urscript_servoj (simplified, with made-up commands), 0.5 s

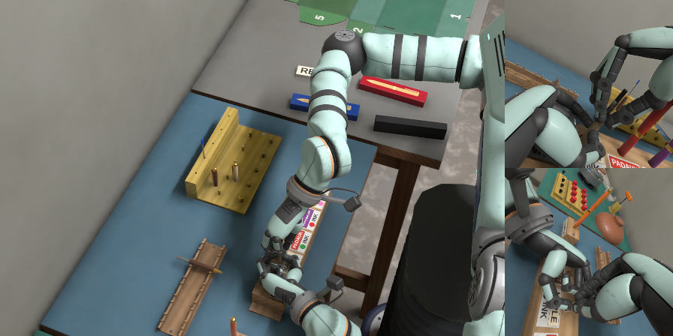R joints 92 24 -69 105 81 -82 74, 426 136 945, 0 0 -100, 61 79 0, 0, tips 13 32 105, 18 42 105, 3 47 106. L joints 15 64 -33 131 4 -18 142, 433 130 913, 17 -96 -23, -98 -18 2, 0, tips 15 -29 90, 16 -47 91, 5 -37 54. Torso joints 205. Base. Camera 319 777 1999, 15 -60 -78, -97 -24 0
right: servoj([1.6029, 0.4169, -1.1989, 1.8246, 1.4087, -1.4390, 1.2851])
right: rq_move(255)
right: set_thumb([0.013, 0.032, 0.105])
right: set_index([0.018, 0.042, 0.105])
right: set_middle([0.003, 0.047, 0.106])
left: servoj([0.2536, 1.1246, -0.5713, 2.2923, 0.0717, -0.3192, 2.4782])
left: rq_move(254)
left: set_thumb([0.015, -0.029, 0.090])
left: set_index([0.016, -0.047, 0.091])
left: set_middle([0.005, -0.037, 0.054])
set_torso([0.205])
set_base([0.000, 0.000, 0.0000])

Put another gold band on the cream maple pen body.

right: servoj([1.6004, 0.4155, -1.2008, 1.8217, 1.4066, -1.4372, 1.2825])
right: set_thumb([0.011, 0.037, 0.103])
right: set_index([0.018, 0.041, 0.104])
right: set_middle([0.004, 0.042, 0.104])
left: servoj([0.2524, 1.1244, -0.5703, 2.2927, 0.0711, -0.3189, 2.4783])
left: rq_move(255)
left: set_thumb([0.015, -0.032, 0.089])
left: set_index([0.016, -0.043, 0.089])
set_base([0.000, 0.000, 0.0003])
